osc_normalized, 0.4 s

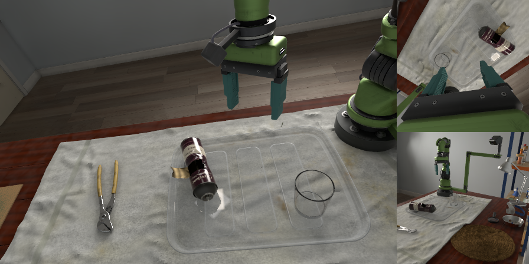R 347 168 301, 3 12 -99, 82 -57 -5, 78. Camera 397 540 615, 12 -71 -69, -98 1 -18

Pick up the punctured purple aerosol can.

[0.208, -0.118, -0.263, 0.033, -0.180, 0.364, -0.66]
